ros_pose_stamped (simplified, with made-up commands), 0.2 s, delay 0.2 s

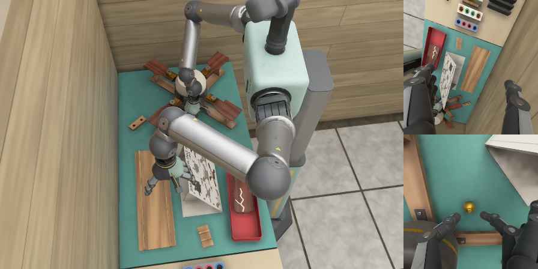R 336 -215 56, 3 2 -100, 55 83 4, 36, tips 0 -28 145, 23 103 129, 0 26 147, -23 99 132. L 407 382 519, 0 0 -100, 94 35 0, 126, tips 0 76 145, 23 -74 147, 0 -74 147, -23 -74 147. Base. Camera 313 895 1565, -1 -56 -83, -100 2 0
right_pose: {position: {x: 0.3365, y: -0.2152, z: 0.0563}, orientation: {x: 0.288, y: 0.958, z: 0.016, w: 0.011}}
right_gripper: {position: 0.0360}
right_thumb: {thumb_x: 0.0000, thumb_y: -0.0280, thumb_z: 0.1452}
right_index: {index_x: 0.0230, index_y: 0.1031, index_z: 0.1286}
right_middle: {middle_x: 0.0000, middle_y: 0.0257, middle_z: 0.1468}
right_ring: {ring_x: -0.0230, ring_y: 0.0995, ring_z: 0.1320}
left_pose: {position: {x: 0.4069, y: 0.3818, z: 0.5191}, orientation: {x: -0.571, y: -0.821, z: 0.000, w: 0.001}}
left_gripper: {position: 0.1261}
left_thumb: {thumb_x: 0.0000, thumb_y: 0.0757, thumb_z: 0.1449}
left_index: {index_x: 0.0230, index_y: -0.0740, index_z: 0.1466}
left_middle: {middle_x: 0.0000, middle_y: -0.0740, middle_z: 0.1466}
left_ring: {ring_x: -0.0230, ring_y: -0.0740, ring_z: 0.1466}
base: {forward: 0.0000, left: 0.0000, turn_left: 0.000}

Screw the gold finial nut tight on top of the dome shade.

right_pose: {position: {x: 0.3351, y: -0.2147, z: 0.0340}, orientation: {x: 0.287, y: 0.958, z: 0.016, w: 0.011}}
right_gripper: {position: 0.0358}
right_thumb: {thumb_x: 0.0000, thumb_y: -0.0279, thumb_z: 0.1453}
right_index: {index_x: 0.0230, index_y: 0.1032, index_z: 0.1289}
right_middle: {middle_x: 0.0000, middle_y: 0.0263, middle_z: 0.1471}
right_ring: {ring_x: -0.0230, ring_y: 0.1024, ring_z: 0.1292}
base: {forward: 0.0001, left: 0.0000, turn_left: 0.000}
